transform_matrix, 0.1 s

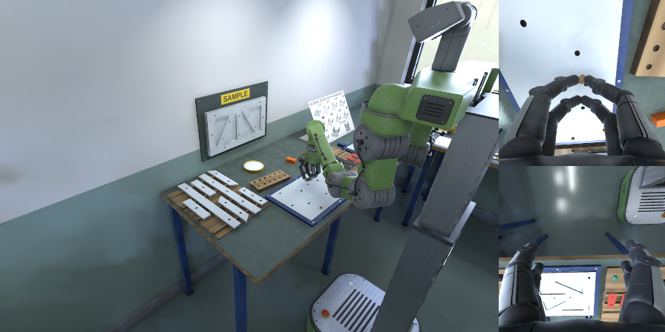R 150 -601 129, 0 0 -100, 0 100 0, 126, tips 18 -74 147, 18 74 147, -18 74 147, -18 -74 147. L 444 -26 74, 1 0 -100, 99 -11 1, 6, tips 18 10 147, 18 -12 147, -18 -7 146, -18 5 146. Base. Camera -185 959 809, 63 -59 -51, -68 -73 0
right matrix: -1.000 0.000 -0.002 0.150 0.000 1.000 0.002 -0.601 0.002 0.002 -1.000 0.129; gripper: 0.126; thumb: 0.018 -0.074 0.147; index: 0.018 0.074 0.147; middle: -0.018 0.074 0.147; ring: -0.018 -0.074 0.147
left matrix: 0.109 0.994 0.014 0.444 0.994 -0.109 0.002 -0.026 0.004 0.014 -1.000 0.074; gripper: 0.006; thumb: 0.018 0.010 0.147; index: 0.018 -0.012 0.147; middle: -0.018 -0.007 0.146; ring: -0.018 0.005 0.146
base: 0.000 0.000 0.000

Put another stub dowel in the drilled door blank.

right matrix: -1.000 0.000 -0.002 0.149 0.000 1.000 0.001 -0.602 0.002 0.001 -1.000 0.129
left matrix: 0.110 0.994 0.001 0.387 0.994 -0.110 0.004 -0.044 0.005 0.000 -1.000 0.069; gripper: 0.000; thumb: 0.018 0.006 0.145; index: 0.018 -0.006 0.144; middle: -0.018 -0.002 0.144; ring: -0.018 0.000 0.144
